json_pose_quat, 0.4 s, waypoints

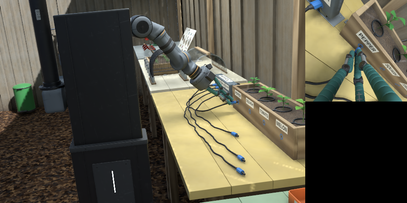R 261 -534 62, 0 -71 -70, 0 -70 71, 10. Base. Camera -1218 -91 526, 96 -6 -28, -9 -99 -9
{"arm": {"position": [0.261, -0.534, 0.062], "rotation": [0.386, 0.923, 0.001, 0.001], "gripper": 0.010}, "base": [0.000, 0.000, 0.000]}

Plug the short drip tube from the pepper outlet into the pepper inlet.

{"arm": {"position": [0.258, -0.559, 0.068], "rotation": [0.394, 0.919, 0.001, 0.002], "gripper": 0.000}, "base": [0.000, 0.000, 0.001]}
